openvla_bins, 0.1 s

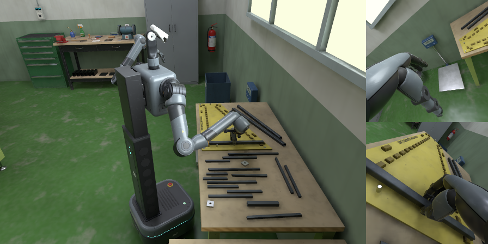R 317 125 1502, 4 85 53, 4 -53 85, 14, tips 16 34 123, 25 64 124, 6 64 124, -14 43 56. L -214 -487 1954, 9 85 52, -93 26 -26, 96, tips 17 13 122, 29 -106 123, 6 -107 125, -18 -107 121. Base. Camera 909, -4 -86 -51

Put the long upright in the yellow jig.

128 128 129 128 128 128 0 127 121 133 128 130 129 128 131 129 128 128 128 128 128 128 128 128 128 255 128 128 128 128 128 128 128 128 128 128 128 128 128 128 128
